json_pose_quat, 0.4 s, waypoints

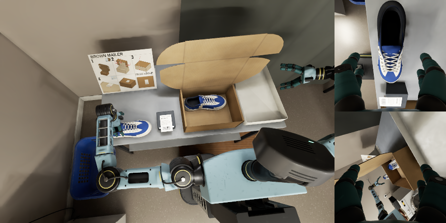R 511 -412 293, 32 78 -53, -50 -33 -80, 112, tips 19 -66 131, 19 66 131, -19 66 131, -19 -66 131. L 376 555 166, 0 0 -100, 100 0 0, 112, tips 19 65 131, 19 -66 131, -19 -65 131, -19 66 131. Base. Camera 73 272 1060, 37 -1 -93, -10 -99 -3
{"right": {"position": [0.511, -0.412, 0.293], "rotation": [0.485, -0.816, 0.315, -0.010], "gripper": 0.112, "thumb": [0.019, -0.066, 0.131], "index": [0.019, 0.066, 0.131], "middle": [-0.019, 0.066, 0.131], "ring": [-0.019, -0.066, 0.131]}, "left": {"position": [0.376, 0.555, 0.166], "rotation": [0.000, -0.706, -0.708, -0.003], "gripper": 0.112, "thumb": [0.019, 0.065, 0.131], "index": [0.019, -0.066, 0.131], "middle": [-0.019, -0.065, 0.131], "ring": [-0.019, 0.066, 0.131]}, "base": [0.000, 0.000, 0.000]}

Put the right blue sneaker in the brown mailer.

{"right": {"rotation": [0.486, -0.815, 0.315, -0.010], "index": [0.019, 0.067, 0.131]}, "left": {"position": [0.377, 0.552, 0.069], "rotation": [0.000, -0.707, -0.707, -0.001], "gripper": 0.097, "thumb": [0.019, 0.057, 0.131], "index": [0.019, -0.057, 0.131], "middle": [-0.019, -0.056, 0.131], "ring": [-0.019, 0.056, 0.131]}}
